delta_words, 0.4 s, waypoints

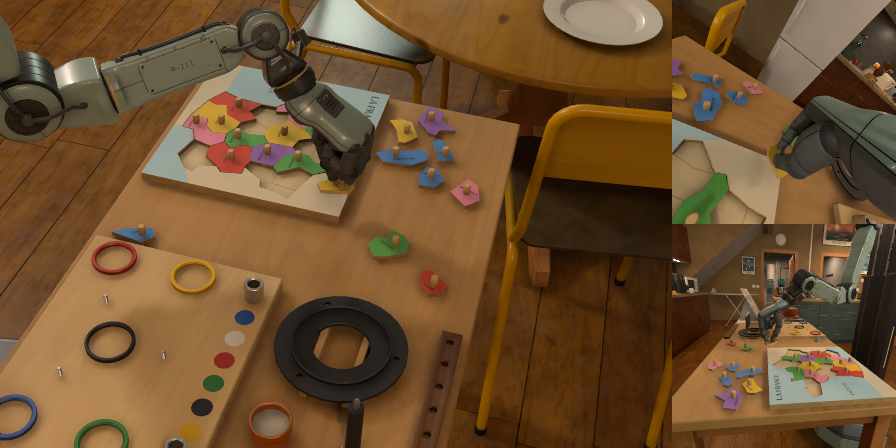R 50 944 1121, 3 100 -1, 90 -3 -44, 0, tips 19 42 148, 22 68 150, 8 54 77, -14 51 68. Base. Camera 1019, 3 68 73, 100 -4 0

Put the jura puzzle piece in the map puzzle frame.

R left 85 down 1 away 48 cw 27 tipleft 1t503510498i501491496m500501499r500501499
